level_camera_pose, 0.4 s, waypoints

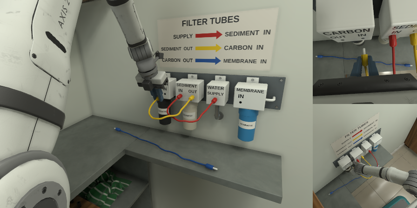R -8 252 745, 21 90 37, 87 0 -50, 14. Camera 483, -2 35 94, 100 6 0
R498563436521590537587500450014

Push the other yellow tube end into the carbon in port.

R499563438521590537587500450000
